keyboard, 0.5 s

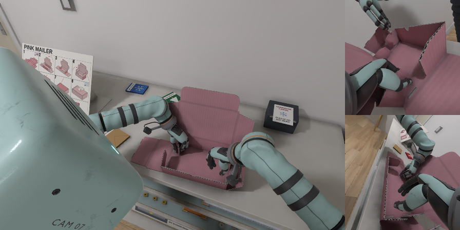R 122 587 399, 0 100 0, -60 -1 80, 22, tips 8 21 105, 17 56 105, 4 55 105. L 11 676 551, 0 100 0, -89 0 46, 0, tips 22 -33 103, 17 -41 105, 5 -35 101. Base. Camera 691, -2 67 75, 100 3 0

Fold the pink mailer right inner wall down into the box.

R> d67 r51 s20 i6 e12 j12 z4 thumb 3 -5 0 index 1 5 0 middle 1 6 1 L> r4
